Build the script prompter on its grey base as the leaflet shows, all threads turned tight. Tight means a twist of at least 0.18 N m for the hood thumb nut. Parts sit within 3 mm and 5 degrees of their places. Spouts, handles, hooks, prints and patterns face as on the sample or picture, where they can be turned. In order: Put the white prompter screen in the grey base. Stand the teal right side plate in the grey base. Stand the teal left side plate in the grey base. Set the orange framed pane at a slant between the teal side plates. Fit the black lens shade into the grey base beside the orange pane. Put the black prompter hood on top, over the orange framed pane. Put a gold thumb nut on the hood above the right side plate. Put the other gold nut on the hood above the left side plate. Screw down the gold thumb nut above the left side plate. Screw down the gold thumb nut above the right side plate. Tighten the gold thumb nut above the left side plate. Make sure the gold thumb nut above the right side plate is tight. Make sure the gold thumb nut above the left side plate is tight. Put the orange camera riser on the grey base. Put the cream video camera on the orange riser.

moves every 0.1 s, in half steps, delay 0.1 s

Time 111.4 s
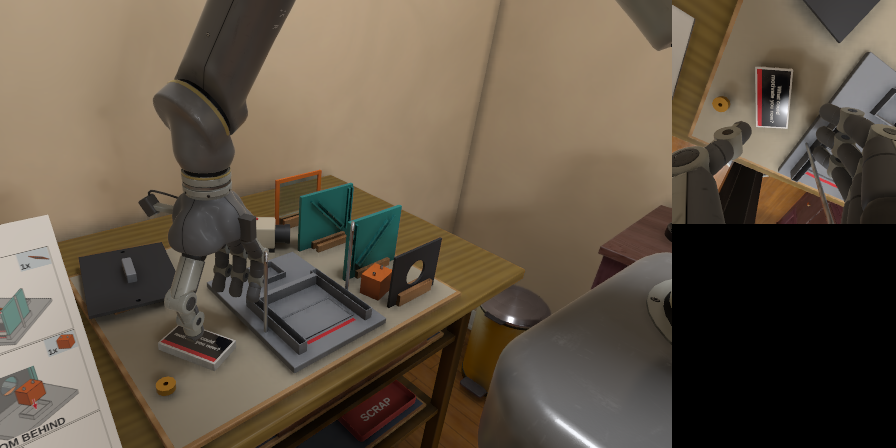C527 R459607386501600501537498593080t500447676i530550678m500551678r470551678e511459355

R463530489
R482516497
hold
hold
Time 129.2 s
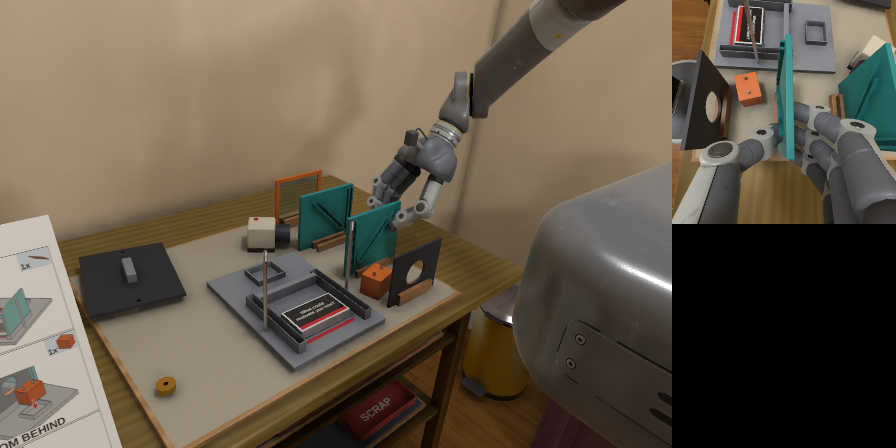C527 R534595454452582468438494579002t500489675i530514677m500514678r470513677e588479399

R501402496
R498390493
R496388489499502502500
R495390484499512502500
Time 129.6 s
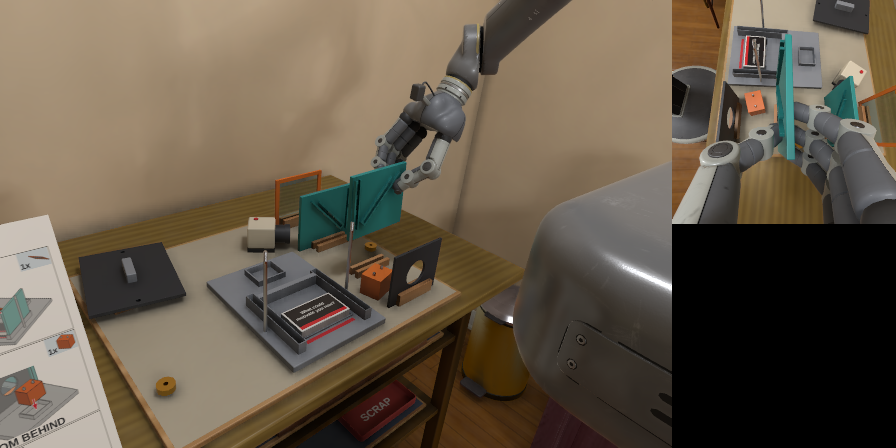C527 R533572453452582469439494579002t500489675i530514677m500514678r470513677e590462394

R494392475499526502500
R489394462499536502500
R483400450497544500500
R477420435497550500500
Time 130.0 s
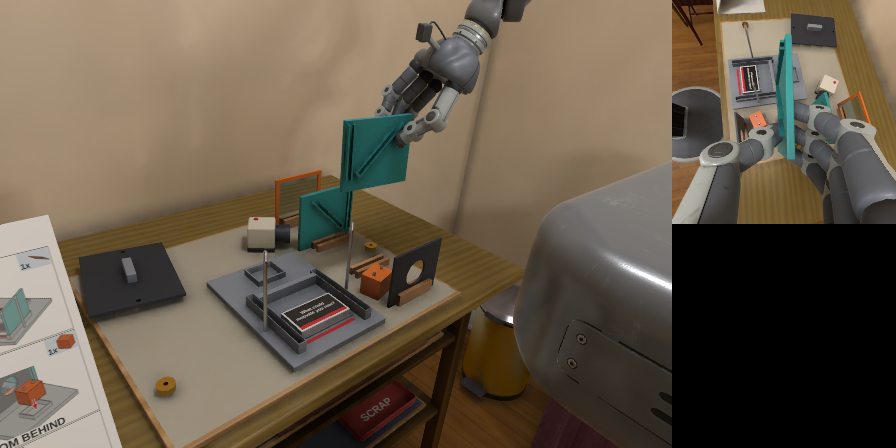C527 R530549445445582483462494592002t500489675i530514677m500514678r470513677e593437379

R472442421499550502500e518402400
R471470413499550502500e517420405
R469494409499552502500
R470518414499550502500
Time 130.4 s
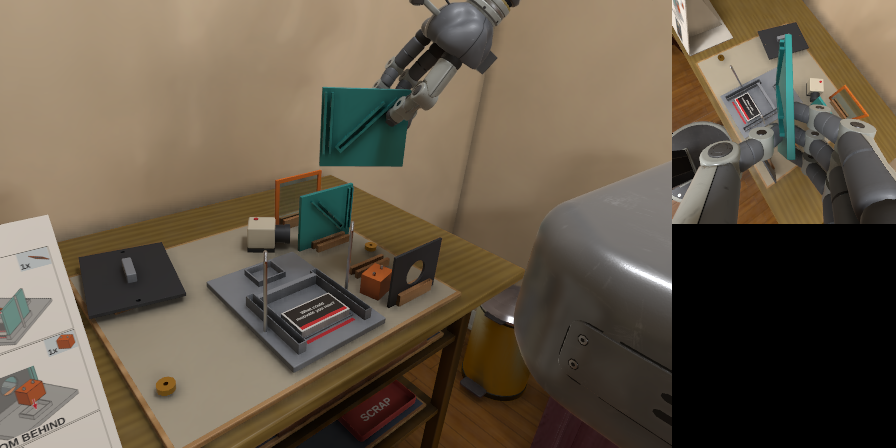C527 R524542427443582506502494600002t500489675i530514677m500514678r470513677e594417358

R473538429499546502500
R479550444499542502500
R488556456500540500500
R491560466500536500500
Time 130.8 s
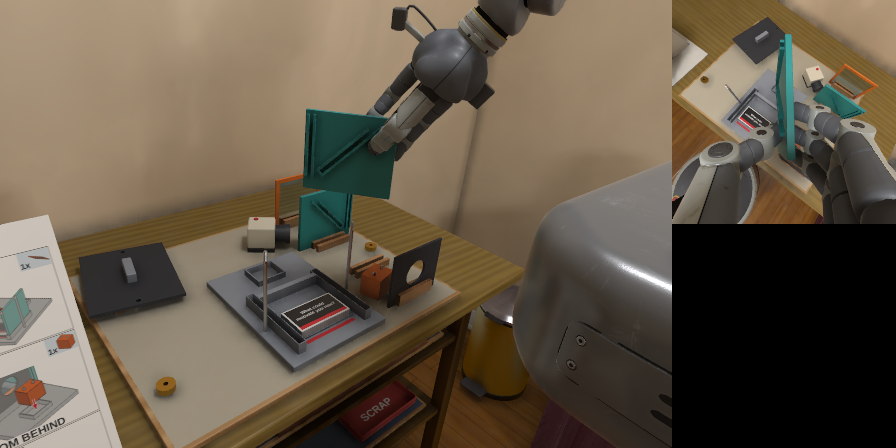C527 R519552414448582525535494594002t500489675i530514677m500514678r470513677e599417355

R492560471500534500500e588584556
R491562478500534500500e566594565
R489570484502536501500e539602577
R491582486502538501500e506602585
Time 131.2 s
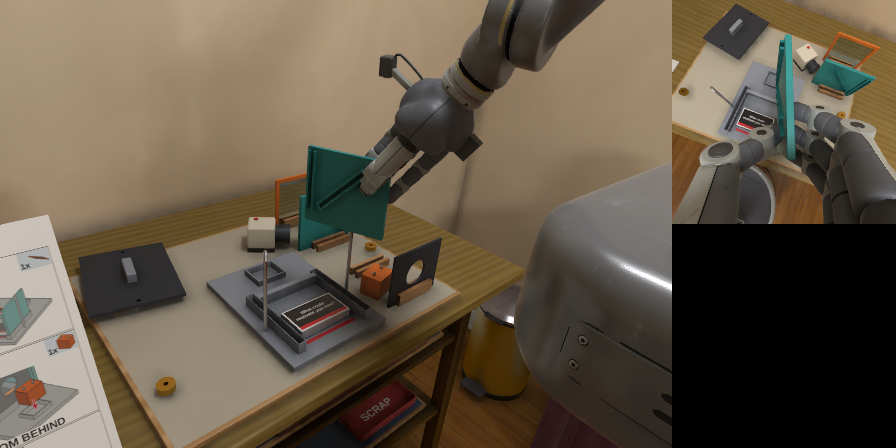C527 R518564409455582535556495583002t500489675i530514677m500514678r470513677e612432365

R493590490502538501500e476602587
R493594492501536498500e473614585
R496582495501526498500e480606565
R500562497501512498500
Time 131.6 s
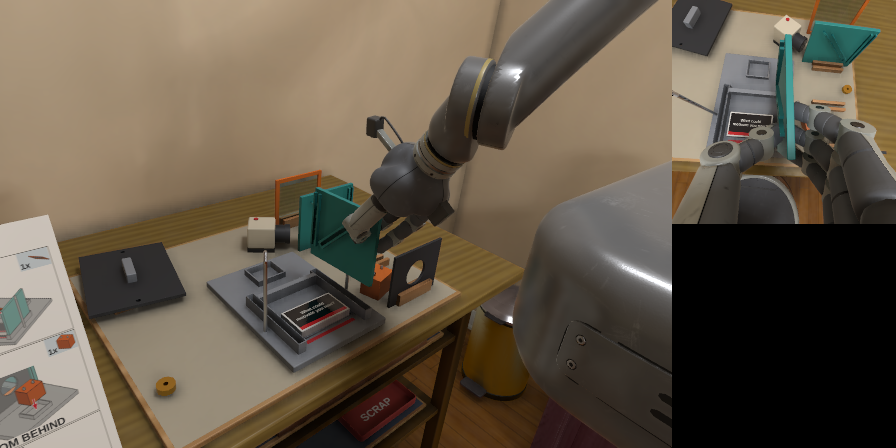C527 R516586407467582547577495563002t500489675i530514677m500514678r470513677e610461387

R500534500
R500512500
R500502500500500500500
hold
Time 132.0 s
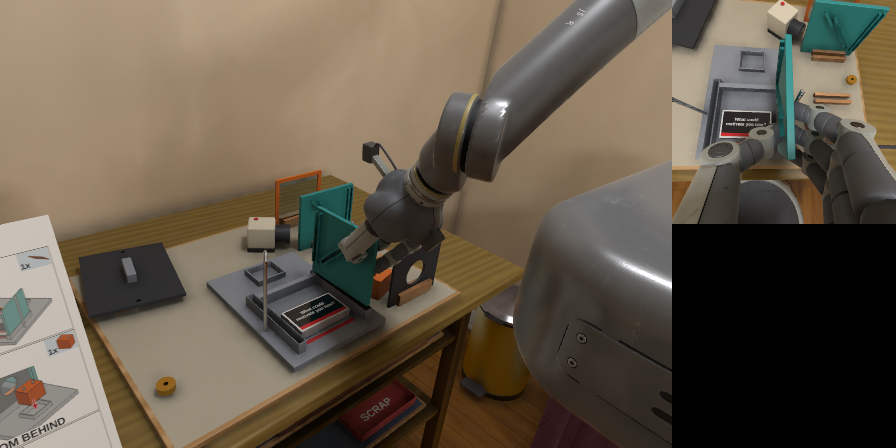C527 R516591407468582548578494562002t500489675i530514677m500514678r470513677e609466389

hold
R500500500502502497500
R498504499505504494500t500526486i500485494
R497508498505504494500
R497510498504502495500
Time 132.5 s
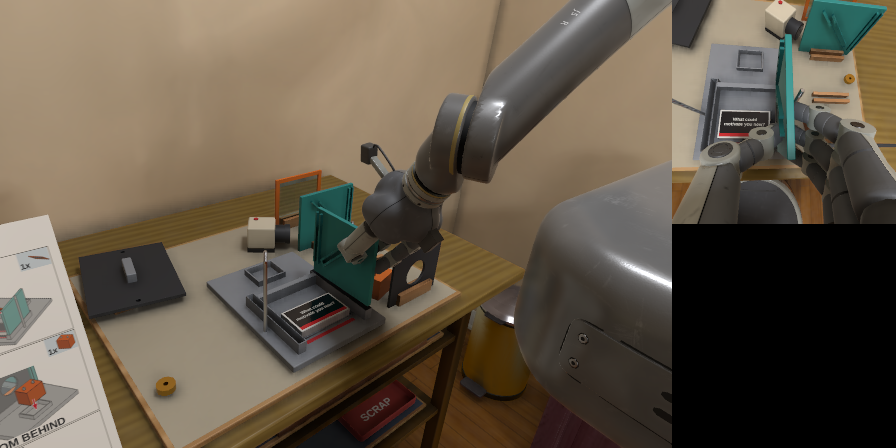C527 R516591407471582550579491561002t500489675i530514677m500513678r470513677e605467391

R500510500
R501510498501500498500
R501510498
R501512498
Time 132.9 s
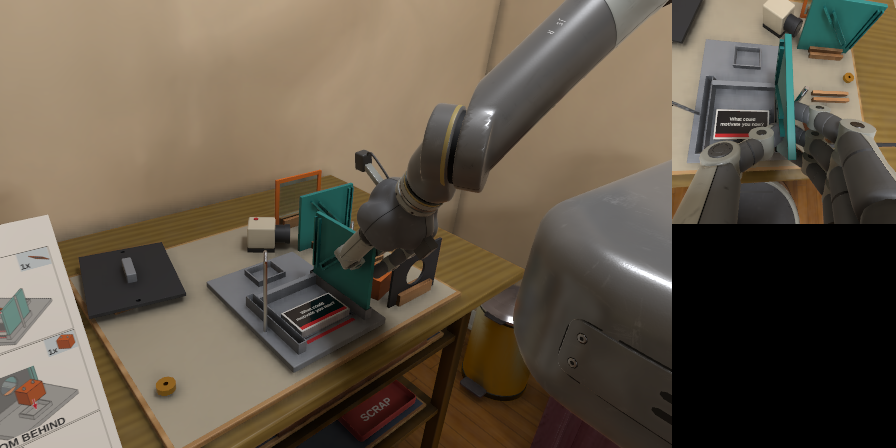C527 R516593407473582551579488560002t500489675i530514677m500513678r470513677e603470393

R503512500
R501510498
R501510498
R501510498
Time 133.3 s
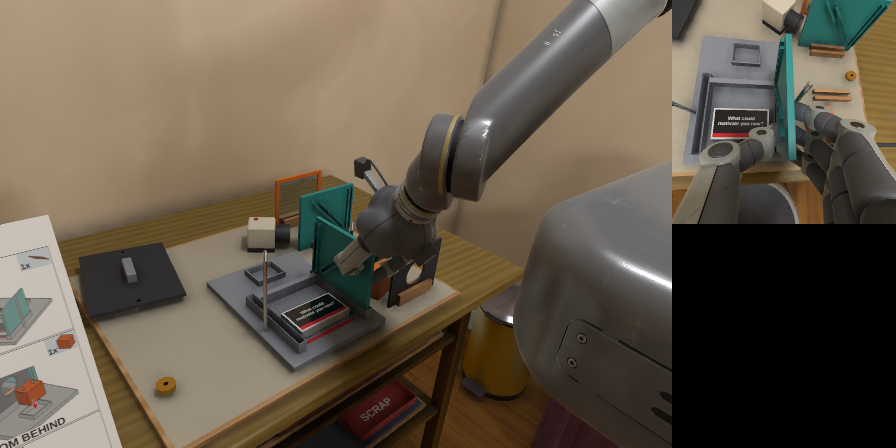C527 R516596407473582551579489560002t500489675i530514677m500513678r470513677e603472394

R501506498
hold
hold
R500500500500500500500
hold
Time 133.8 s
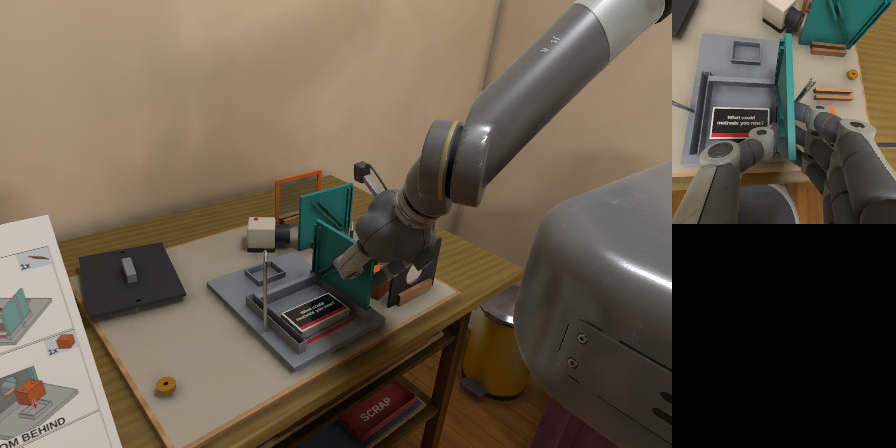C527 R516597407473581551579489560002t500489675i530514677m500513678r470513677e603473394

hold
hold
R500500500500500500500
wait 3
Rt500522489i500487494m500487494r500488495
Rt500509496i500494498m500494498r500495498
R500502500498500499500t500499500i500501500m500501500r500501500
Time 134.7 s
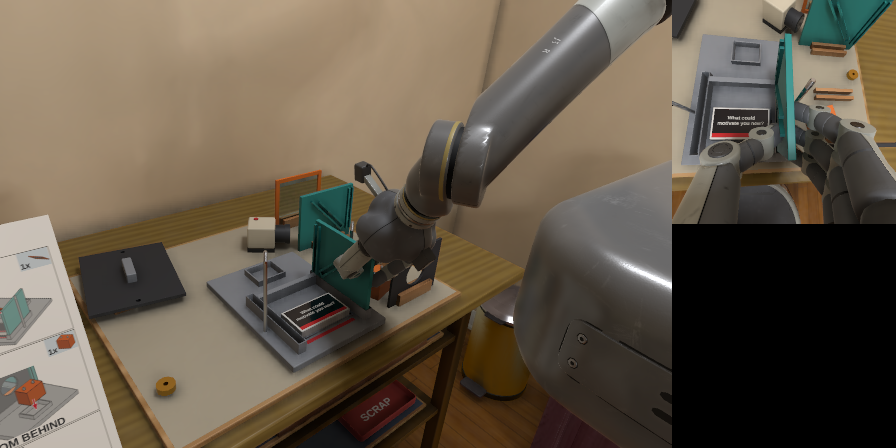C527 R516597407472581552579489560002t500488675i530514677m500514678r470513677e603473394

Rt500498500i500502500m500502500r500502500
Rt500497500i500503500m500503500r500503500
Rt500497500i500504500m500504500r500504500
Rt500487500i500510500m500510500r500510500
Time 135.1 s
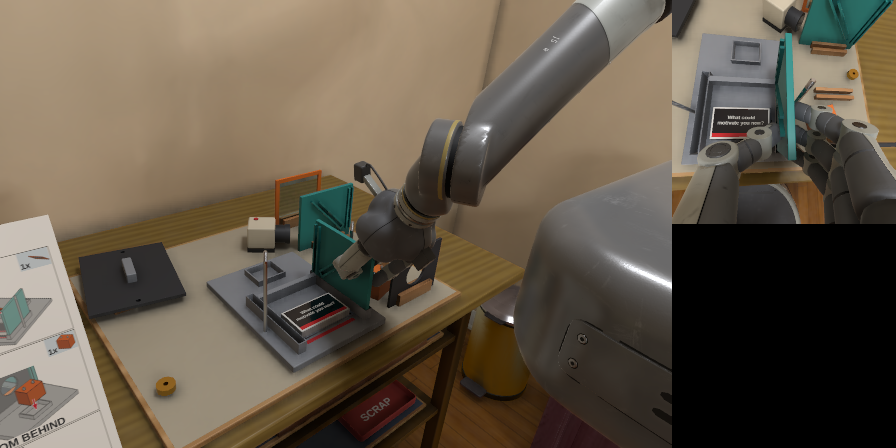C527 R516597407473582551579489560008t500486675i530517678m500516678r470516678e603473394

Rt500480500i500518500m500517500r500518500
R500500500t500482500i500513500m500514500r500514500
hold
hold
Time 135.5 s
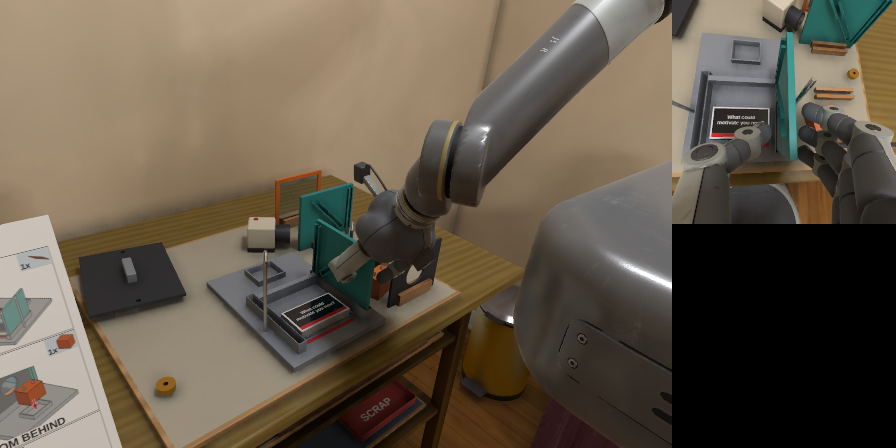C527 R516597407473582551579489560041t500468676i530532678m500532678r470532678e603473394

hold
hold
hold
R500498500
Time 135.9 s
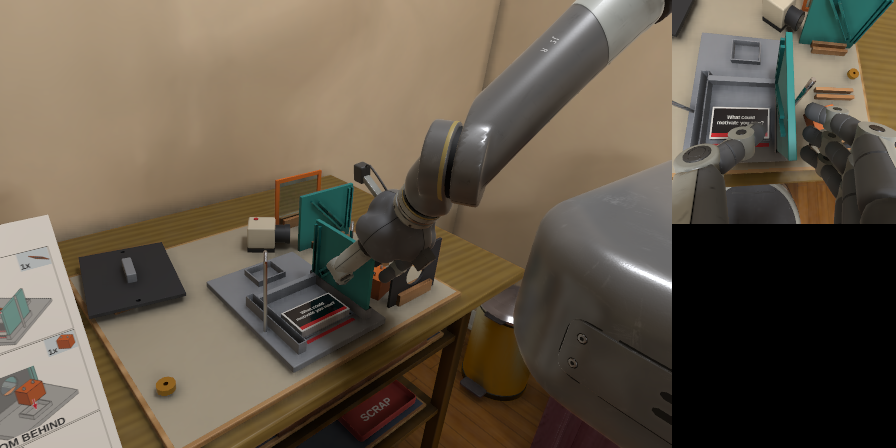C527 R516597407473582551579489560046t500465676i530533678m500534678r470533678e603473394

R500482500
R500460500
R500432500e501428476
R498410503500502500500e501406463
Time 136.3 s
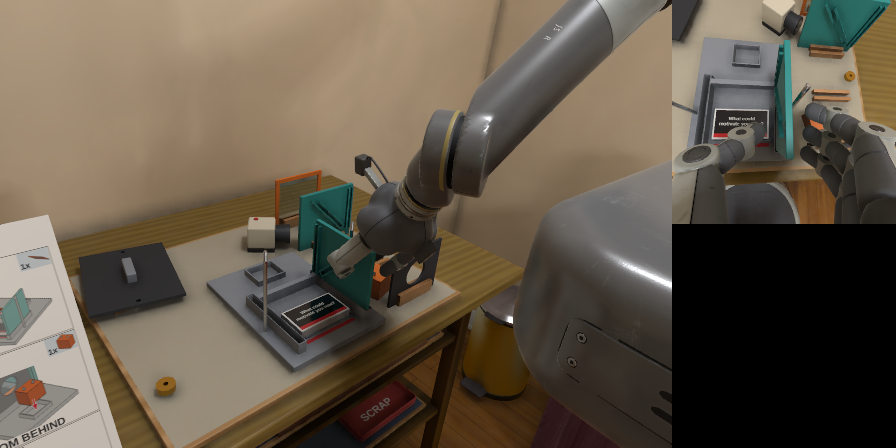C527 R516591407473582551579489560046t500465676i530533678m500534678r470533678e603464391

R488428536498522499500
R471462578496548499500
R457484603493568500500e391482521
R456494605490580500500e383500525
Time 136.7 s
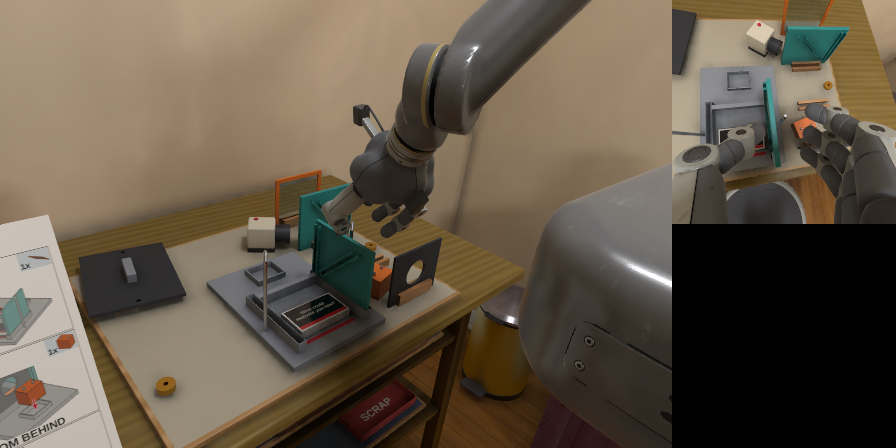C527 R514579415482582554589490545046t500465676i530533678m500534678r470533678e595452389

R463496595490582500500e387514523
R466498587492580501500e397524520
R468502581493574502500e410534517
R470502580495568504500e421542515
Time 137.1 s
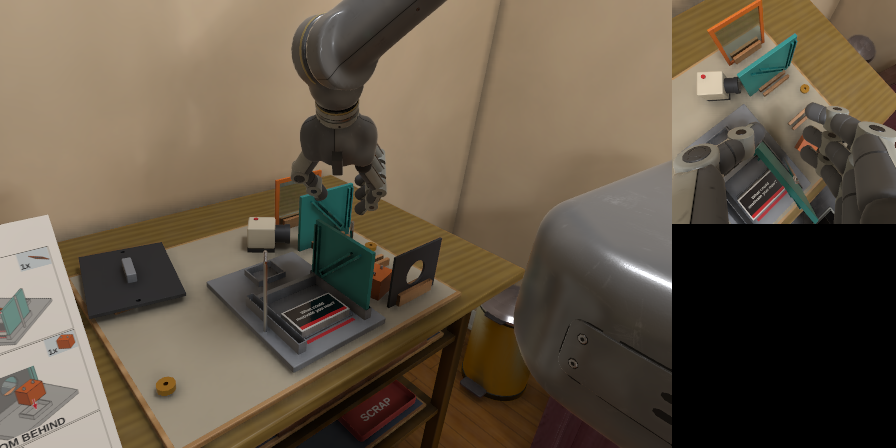C527 R505577439517587547598492480046t500465676i530533678m500534678r470533678e567456394

R472502577496564505500e428548513
R476502572496558505500e434550510
R475504569496550505500e438556508
R478506566499544504500
